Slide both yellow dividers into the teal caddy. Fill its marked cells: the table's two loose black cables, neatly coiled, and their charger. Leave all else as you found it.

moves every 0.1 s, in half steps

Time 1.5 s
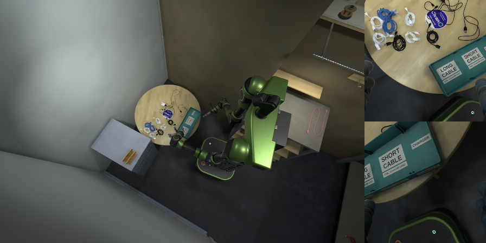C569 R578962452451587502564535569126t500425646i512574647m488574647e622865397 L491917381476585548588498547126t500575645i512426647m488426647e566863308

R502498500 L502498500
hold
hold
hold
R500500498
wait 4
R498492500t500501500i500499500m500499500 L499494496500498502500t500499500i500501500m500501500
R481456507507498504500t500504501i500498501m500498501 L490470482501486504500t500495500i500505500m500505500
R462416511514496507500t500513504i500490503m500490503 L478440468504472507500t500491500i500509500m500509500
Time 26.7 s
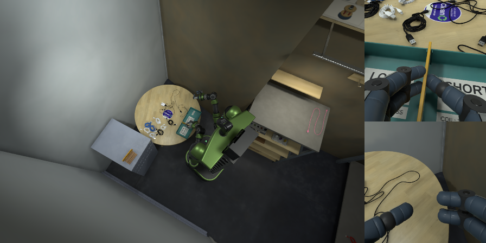C569 R543943504444553564575500566027t500477630i512521630m488521630e608964413 L521983426426561528540507591000t500508645i512492646m488492646e534965313

L500514498
L500514498
L500514498
L501510498
hold
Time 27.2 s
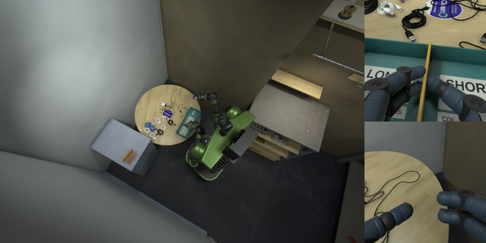C569 R543943504444553564575500566027t500477630i512521630m488521630e608964413 L521985426426561529541506591000t500508645i512492646m488492646e534965312

hold
L500498498
hold
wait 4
L500500500t500490496i500509496m500509496
Lt500497499i500503499m500503499
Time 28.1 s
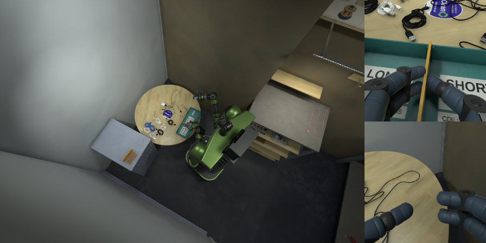C569 R543943504444553564575500566027t500477630i512521630m488521630e608964413 L521985426426561528541506591000t500508645i512492646m488492646e534965312

Lt500501500i500499500m500499500
Lt500502500i500498500m500498500
Lt500503500i500497500m500497500
Lt500504500i500496500m500496500
Lt500510500i500491500m500491500
Lt500508500
L501498498
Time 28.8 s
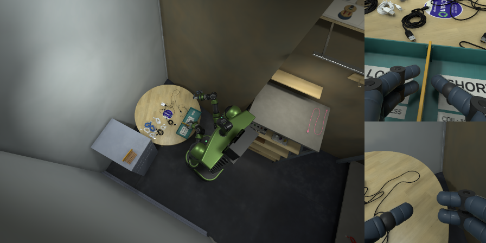C569 R543943504444553564575500566027t500477630i512521630m488521630e608964413 L521985426426561528541507591017t500518645i512484647m488484647e534965312

Lt500502500
L501494498
L500478498
L500460500
L500446500
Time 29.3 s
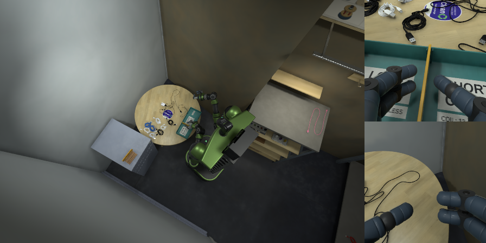C569 R543943504444553564575500566027t500477630i512521630m488521630e608964413 L521983426426561529541506591022t500520645i512481647m488481647e534965312

L492440494500496500500
L463436476500488500500
L432434456500480500500
L408432442500474500500
L401432437500470500500
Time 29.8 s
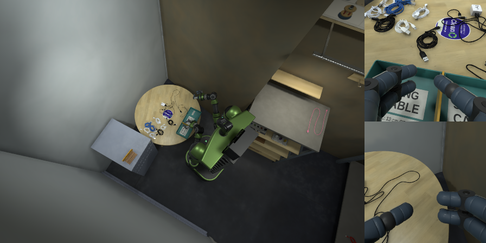C569 R543943504444553564575500566027t500477630i512521630m488521630e608964413 L514971422425562524534506594022t500520645i512481647m488481647e535965313

L398432436500468502500
L398432436500468502500t500499500i500501500m500501500
L398432436500470502500
L398432436499470502500
L397432436499470502500
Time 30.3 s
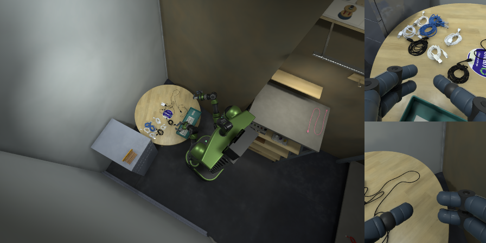C569 R543943504444553564575500566027t500477630i512521630m488521630e608964413 L490956407421562505511506599020t500519645i512482647m488482647e537965313

L397432436499468502500t500499500i500501500m500501500
L397432436500468500500
L398432436500468500500
L398432436500470502500
L397430436500470502500
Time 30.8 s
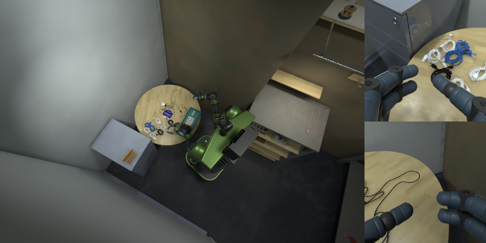C569 R543943504444553564575500566027t500477630i512521630m488521630e608964413 L471943395422562489492506599018t500518645i512483647m488483647e535965324

L396432434500470502500
L394432435500468502500
L396438434499468502500
L394442435498468500500t500499500i500501500m500501500
L394448435498470500500
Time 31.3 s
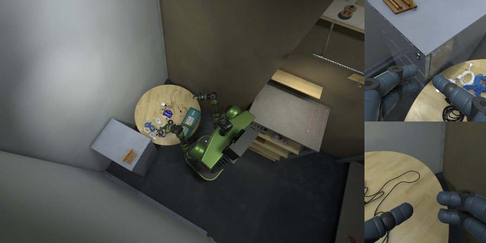C569 R543943504444553564575500566027t500477630i512521630m488521630e608964413 L449930381426561473470506595018t500518645i512483647m488483647e524963338

L392454433500470500500
L389462432500468502500
L389470430500466502500
L387476430500466502500
L387484430500466502500
